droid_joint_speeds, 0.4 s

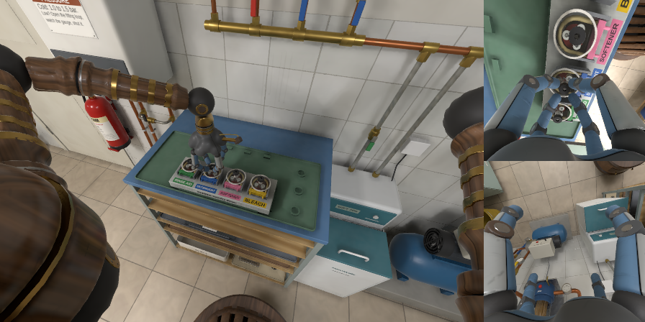R joints 1 96 83 95 -96 -96 -130, 517 -705 259, 0 0 -100, 84 54 0, 195, tips 0 -110 179, 109 0 179, 0 109 179, -109 0 179. L joints 62 103 -107 122 -88 68 -66, 566 302 99, 0 0 -100, -56 -83 0, 30, tips 0 25 178, 25 -1 179, -1 -25 178, -24 1 178. Torso joints 347. Base. Camera 112 25 709, 63 21 -75, 32 -95 0

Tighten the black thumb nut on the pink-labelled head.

[0.00, 0.00, 0.00, 0.00, 0.00, 0.00, 0.00, 0.00, 0.000, 0.000, 0.000, 0.000, 0.000, 0.000, 0.000, 0.000, 0.000, 0.000, 0.000, 0.000, -0.02, 0.11, 0.07, 0.03, 0.12, 0.00, 1.58, 0.84, 0.000, 0.004, 0.000, 0.000, 0.000, 0.000, 0.000, 0.000, 0.000, 0.000, 0.000, 0.000, 0.000, 0.000, 0.000, 0.000]
